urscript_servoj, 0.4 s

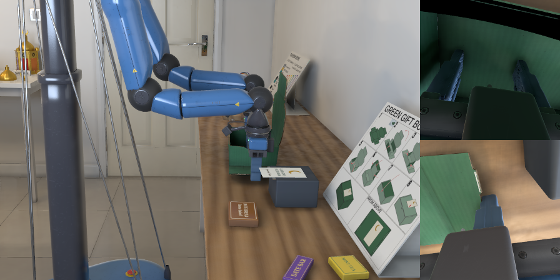R joints 11 6 90 0 -96 -3, 464 -289 824, 0 1 -100, -14 -99 -1, 0. L joints -24 20 70 0 -89 16, 509 20 815, 0 0 -100, -14 -99 0, 69. Torso joints 745. Base. Camera 171 -1616 1304, 11 96 -27, 99 -11 2
servoj([0.1916, 0.1006, 1.5700, 0.0084, -1.6722, -0.0460]) # right
rq_move(255) # right
servoj([-0.4261, 0.3404, 1.2131, -0.0012, -1.5526, 0.2868]) # left
rq_move(68) # left
set_torso([0.745])
set_base([0.000, 0.000, 0.0000])

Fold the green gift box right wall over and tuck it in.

servoj([0.2312, 0.0912, 1.6923, 0.1901, -1.7676, -0.0401]) # right
rq_move(212) # right
servoj([-0.4291, 0.3446, 1.1805, -0.0039, -1.5269, 0.2907]) # left
rq_move(65) # left
set_torso([0.744])
set_base([0.000, 0.000, 0.0006])
